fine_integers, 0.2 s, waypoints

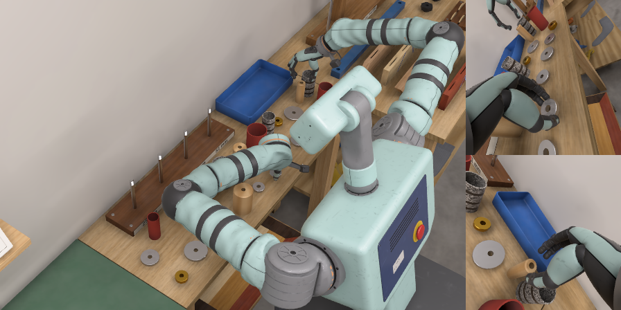R 498 -498 99, 0 0 -100, 96 26 0, 38, tips 13 14 105, 18 65 106, 4 64 105. L 391 -189 29, 0 0 -100, -50 86 0, 27, tips 13 -20 104, 18 -60 105, 3 -60 105. Base. Camera -168 884 1350, 38 -58 -72, -82 -57 3
49817,-49845,9901,-19069,-24942,45,3762,1268,1428,10458,1769,6460,10553,353,6441,10535,39078,-18924,2870,-8183,30294,-37,2745,1268,-1974,10415,1795,-5970,10476,344,-5988,10533,0,0,0

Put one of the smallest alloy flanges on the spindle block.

49757,-49812,9958,-19071,-24944,46,3748,1285,1413,10458,1764,6453,10555,351,6458,10537,40621,-16745,6590,-8543,30237,-64,1273,1279,-2885,10210,1768,-5452,10369,353,-5738,10481,1,10,1
